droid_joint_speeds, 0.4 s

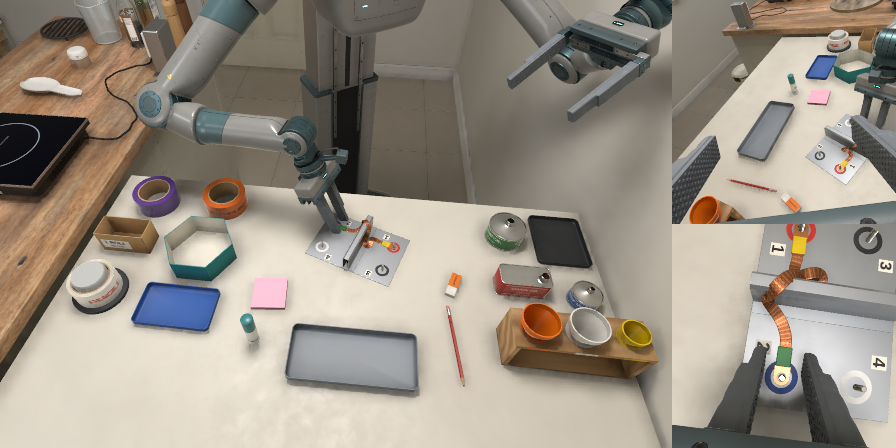R joints -6 52 -26 132 -143 72 11, 401 -274 21, 31 24 -92, 60 -80 0, 35. L joints 51 21 -24 104 -89 87 -37, 603 12 421, 1 -88 -48, -99 5 -13, 128. Torso joints 871. Camera 985 -588 813, -57 30 -77, 46 89 0

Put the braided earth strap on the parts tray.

[0.01, 0.00, 0.00, 0.00, 0.01, 0.00, 0.00, 0.73, 0.00, 0.00, 0.00, -0.01, 0.00, 0.00, -0.01, 0.00, 0.000]
